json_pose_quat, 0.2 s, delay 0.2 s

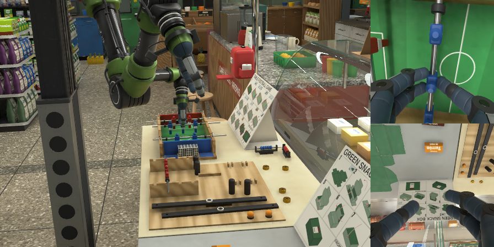R 345 -664 1306, 35 2 -94, -6 100 0, 36, tips 0 -27 145, 12 26 147, -12 26 147. L 377 394 878, 0 8 -100, -2 -100 -8, 8, tips 0 13 145, 12 -13 146, -12 -13 147. Base. Camera 234 -1723 1559, 7 95 -31, 100 -8 -4
{"right": {"position": [0.345, -0.664, 1.306], "rotation": [0.176, -0.030, 0.984, 0.006], "gripper": 0.036, "thumb": [0.000, -0.027, 0.145], "index": [0.012, 0.026, 0.147], "middle": [-0.012, 0.026, 0.147]}, "left": {"position": [0.377, 0.394, 0.878], "rotation": [0.039, -0.999, 0.009, 0.003], "gripper": 0.008, "thumb": [0.000, 0.013, 0.145], "index": [0.012, -0.013, 0.146], "middle": [-0.012, -0.013, 0.147]}, "base": [0.000, 0.000, 0.000]}

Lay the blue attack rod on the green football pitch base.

{"right": {"position": [0.345, -0.665, 1.306], "gripper": 0.035}, "left": {"position": [0.376, 0.395, 0.875], "rotation": [0.039, -0.999, 0.009, 0.002], "gripper": 0.000, "thumb": [0.000, 0.002, 0.141], "index": [0.012, -0.003, 0.142], "middle": [-0.012, -0.002, 0.143]}}
